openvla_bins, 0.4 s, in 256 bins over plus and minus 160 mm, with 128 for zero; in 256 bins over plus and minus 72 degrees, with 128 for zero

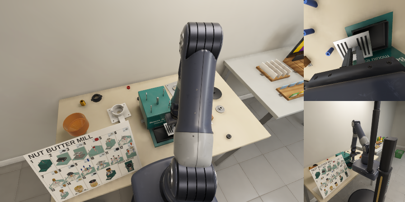R 128 145 864, 0 61 79, -95 24 -18, 13. Base. Head -17 53. Camera 850, 0 -61 -80

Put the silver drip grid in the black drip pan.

119 130 125 128 127 128 21 128 128 128 128 128
